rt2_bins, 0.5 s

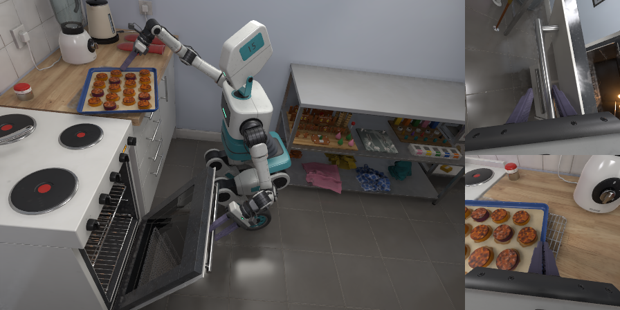R 641 -246 951, 64 11 -76, 0 -99 -14, 3. L 293 569 599, 76 9 -64, 65 -17 74, 50. Base. Camera 464 1229 1669, -23 -71 -67, -97 21 10

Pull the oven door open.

0 128 128 128 128 128 128 255 70 143 54 126 122 127 156 128 128 128
